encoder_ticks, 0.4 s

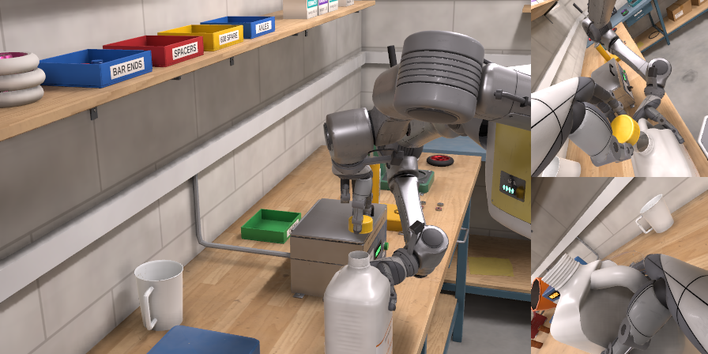R joints -17 68 -65 123 -82 -58 -150, 318 -251 160, 67 69 -27, 68 -71 -15, 104, tips 8 -13 131, 25 119 132, 7 116 134, -11 120 128. L joints 111 15 -90 114 111 -28 -16, 325 -245 342, 0 -1 -100, 58 82 0, 40, tips 14 -22 134, 26 -77 135, 6 -77 135, -11 -46 60. Torso joints 915. Camera 1002 866 853, -38 -87 -31, -91 41 -3
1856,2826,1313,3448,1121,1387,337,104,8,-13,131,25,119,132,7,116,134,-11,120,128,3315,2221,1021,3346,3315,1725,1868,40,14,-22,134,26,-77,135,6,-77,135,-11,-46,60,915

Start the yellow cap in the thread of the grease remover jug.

1856,2826,1313,3448,1121,1387,337,100,8,21,134,24,88,139,6,99,136,-11,114,130,3296,2184,959,3329,3270,1777,1875,24,14,-47,128,24,-64,132,7,-67,131,-11,-46,60,916
